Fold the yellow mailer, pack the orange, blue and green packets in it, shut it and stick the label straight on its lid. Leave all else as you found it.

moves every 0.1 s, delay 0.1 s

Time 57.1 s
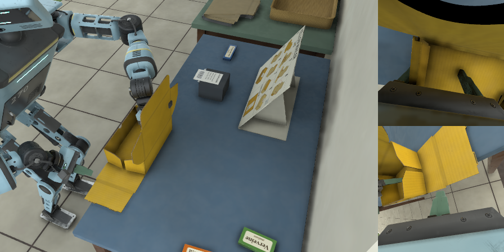C547 R411738418564572527465559427000e314684359 L468740472515598491461498408088e443673551

R498547498508505488500
R503535501505503493500
R502514500
hold
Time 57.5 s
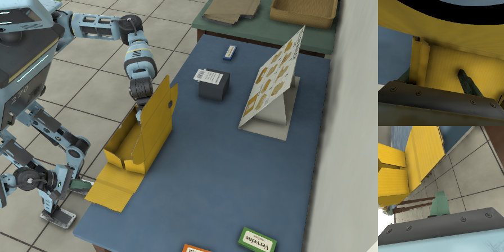C547 R410752418573562529469568434000e311691360 L468740472515598491461498408088e444673551

hold
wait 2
R501502499
R501502498
hold
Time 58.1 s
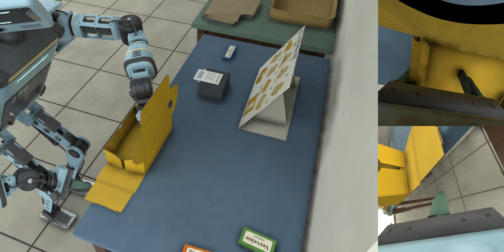C547 R410752418573562529469568433000e311691360 L468740472515598491461498408088e443673551

hold
hold
R519500494500498500500e515498499
R534497490501497500500e527497499
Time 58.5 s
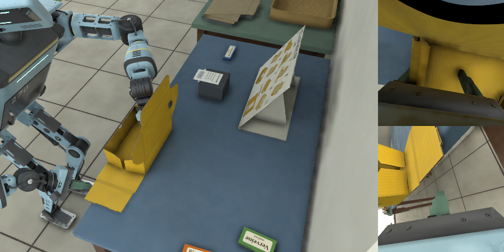C547 R413752416573562530470568433000e313691360 L468740472515598491461498408088e443673551

R526486493e518492498
R508475497e502487497
R501469499e496485497
R502467499500500500510e495485497
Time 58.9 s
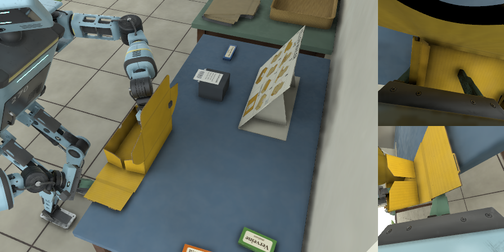C547 R420742415572562531471568433000e317686359 L468740472515598491461498408088e443673551

R503466499500499502500e499484498
R503467501500498504523
R505469505500496506500
R508472508500496507517
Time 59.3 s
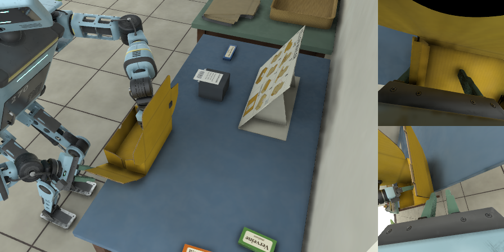C547 R421728416568566533469566432024e318680358 L468740472515598491461498408088e443673550

R520479503500496506500
R533486497500497505517
R540491495e537497505
R539492496500500501516e534497506
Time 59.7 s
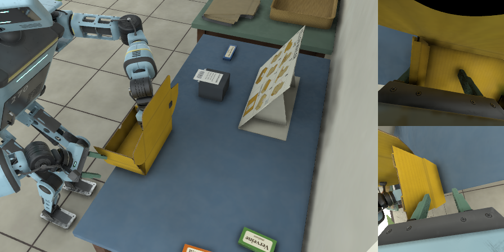C547 R433721416561571536467564430055e331678360 L468740472515598491461498408088e443673550

R529493503500500500500e527498506
R517495512e519500505
R512500518e517501505
R512504521500500500490e519502506
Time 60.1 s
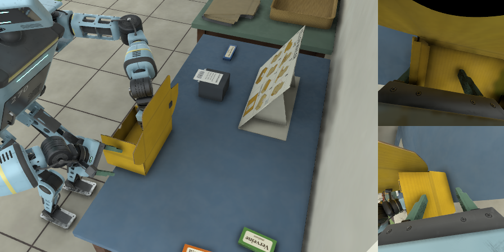C547 R442718420561571536467564430070e341677362 L468740472515598491461498408088e443673550

R514511525e524505509
R516516526499500500488e526507511
R512516518493499502500
R506511508487497504497
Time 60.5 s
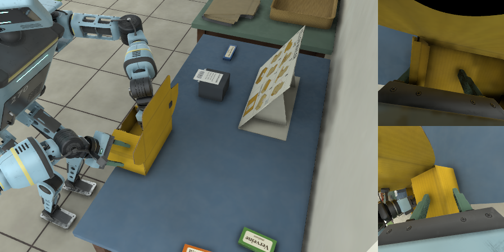C547 R447723430560573533468560427057e352679366 L468740472515598491461498408088e443673550

R503509502483497505500
R503509501481497506500
R503511501479499507500
R503512500477500508496e531486520
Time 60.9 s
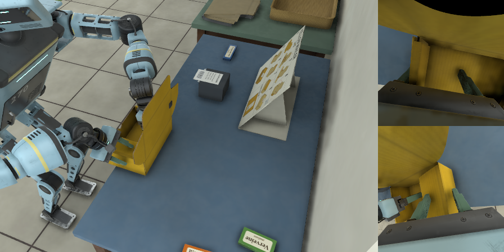C547 R448726431553584513467535412054e362675372 L468740472516598491461498408088e443673550

R504513499476501511500e536484527
R504514499476502513500e538486532
R504519498485501509500e525497523
R504523496494501504486
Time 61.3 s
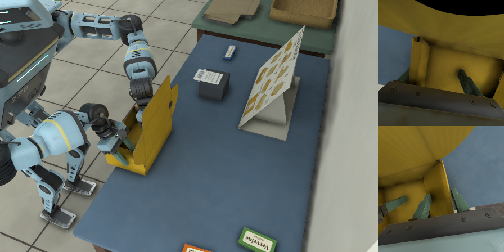C547 R449732431540590486463502407050e376670383 L468740472516598491461498408088e443673550

R502520493
R501516495500499500490
R499508492500500500482 L499513501
R497505490500500501490
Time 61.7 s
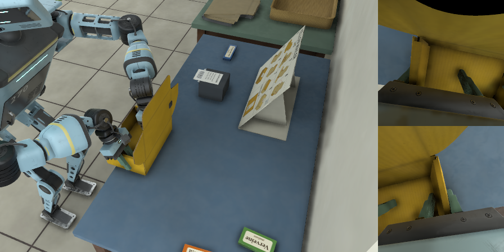C547 R449737429540590485463501407028e375673382 L468740472516598491461498408088e443673550

R497504491500500501490
R498504493499501501490
R499502494498501502490
R500502495498501502490
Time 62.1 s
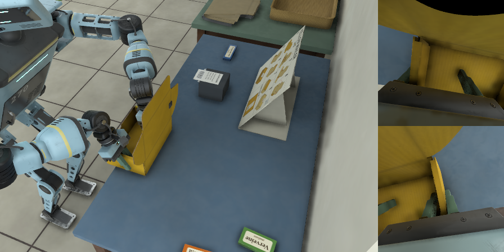C547 R449736427540590486464502407019e373673381 L468740472516598491461498408088e443673550

R500502496499501501491
R500502497499501501492
R501502498499500501493
R501502499499500501494
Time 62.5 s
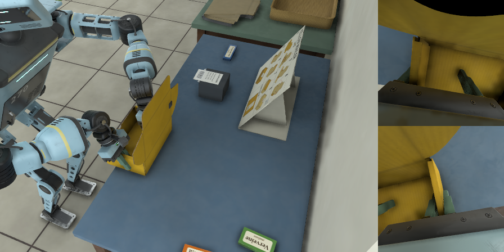C547 R448736427540590485463501407011e373673380 L468740472516598491461498408088e443673550

R501502499499501501494
R501502500500501501495
R501502500500501501495
R501503500500501501497 L500511503503500498497
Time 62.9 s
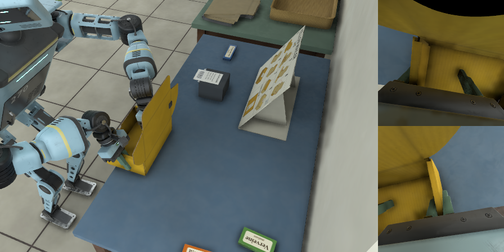C547 R448736426540590484463500407009e373673381 L468740472515598491461498408088e443673550

R501506500 L501500509500499492500
R501511500 L502490516498498486500
R501515499500501501509 L508488521496498484497
R501518499 L511493520495500485500
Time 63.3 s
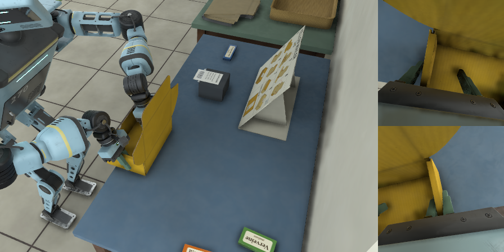C547 R448738426539591484463500407010e374674381 L469737477532594487463500407082e444670559

R501511499500500500500 L507498513497500491497
hold
L501501499500500500497
hold
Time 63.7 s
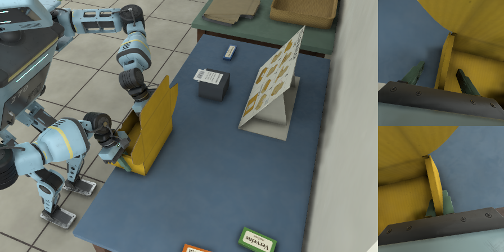C547 R448739426538591485463500407010e374674381 L471736481540591485463500407076e444670564

L501501500500500500497
hold
L501501500500500500497
hold
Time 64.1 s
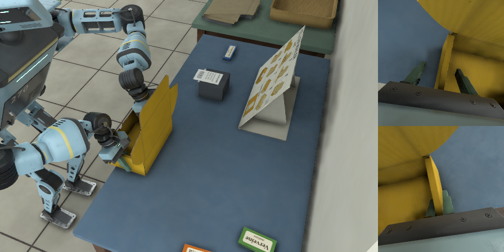C547 R448739426538591484463500407010e374674381 L471736481540590484463500407070e444670564

L501501499500500500497
hold
R501511499 L502504500502500500497
R501515499e500504500 L503514503506500498500
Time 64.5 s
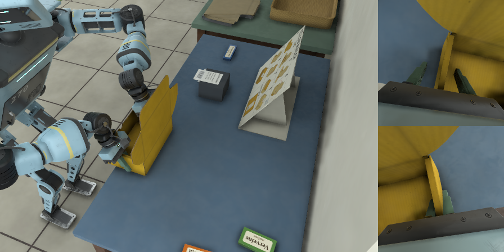C547 R448739426538591484463500407010e374674381 L471737481540590485463501407064e444670563

R501519499 L503520505509500497497e500502488
R502519498500500499509 L502517504e500501491
L502516502502500499497
R502518498
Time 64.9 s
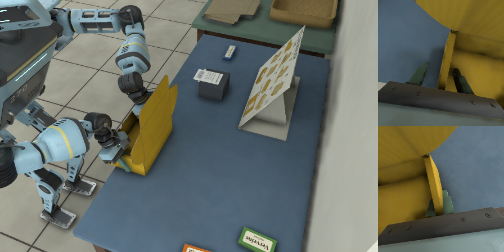C547 R448739427537592485463500407010e374673382 L471738482541591492463509407058e444669560

L502515501501500498497
hold
L502515501500500498497
hold
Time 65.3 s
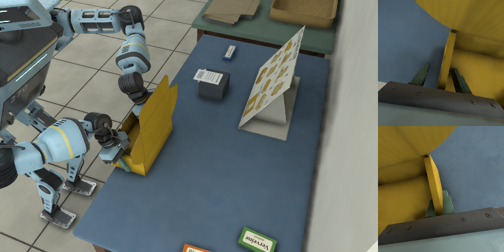C547 R448739427537592485463500407010e374673381 L471738482540591493463509408052e444669560

L503514501500500497497
hold
L503514501500500497497
hold
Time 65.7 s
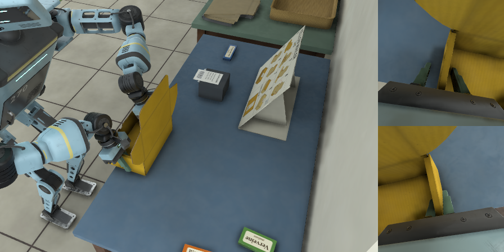C547 R448739427537592485463500407010e374673381 L471738482541591493463509408046e444669560

L503515501500500498497
hold
L503514501500500497497
hold
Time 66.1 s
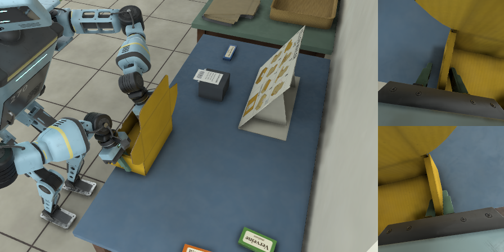C547 R448739427537592485463500407010e374673381 L471738482541591493463509408040e444669560

L503514501500500497497
hold
L503515501500500498497
hold
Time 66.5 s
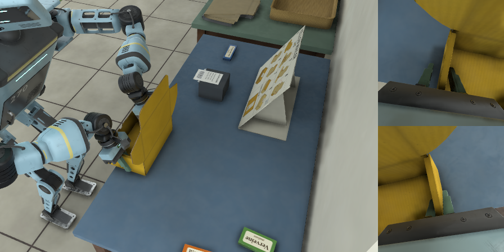C547 R448739427537592485463500407010e374673381 L471738482540591492463509408034e444669560

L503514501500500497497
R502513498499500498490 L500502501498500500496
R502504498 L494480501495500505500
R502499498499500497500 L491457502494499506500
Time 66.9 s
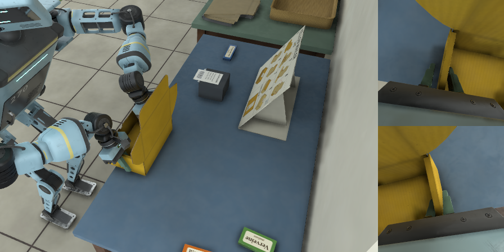C547 R448739427537592485463500407009e374673381 L470735482536593490463504407030e444667563

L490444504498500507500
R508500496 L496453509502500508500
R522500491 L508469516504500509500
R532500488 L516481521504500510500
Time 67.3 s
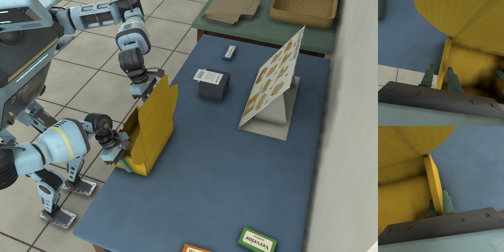C547 R452739424538591485463500407009e375674382 L469715487525596491463501407030e443659567

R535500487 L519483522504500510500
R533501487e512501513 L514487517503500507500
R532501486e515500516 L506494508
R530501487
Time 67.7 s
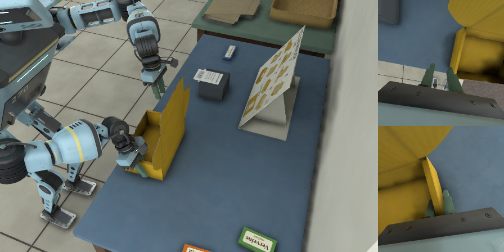C547 R467738419539591485463500407009e381674388 L474710494515599494463500407030e442657570

R527502489
R521502492
R514502494
R508502496500501499519
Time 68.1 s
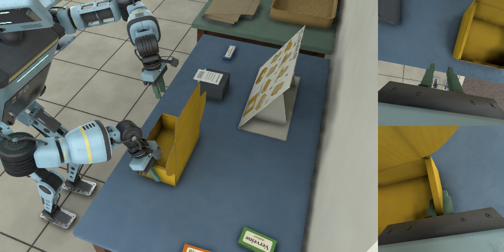C547 R477739415539591485463500407009e385676394 L474710494515599494463500407030e442657570

R504502498
hold
hold
R500503499499500500500
R500507498497500501500
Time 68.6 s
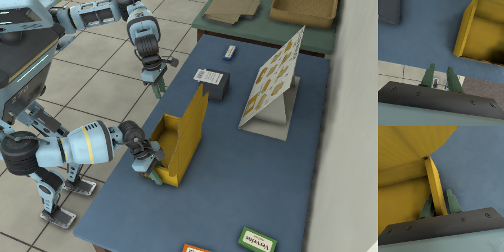C547 R478739415539591485463501407028e385676395 L474710494515599494463500407030e442657570

R499511497495500501500
R499514496493500502500
R498515496494500503500
R499515497
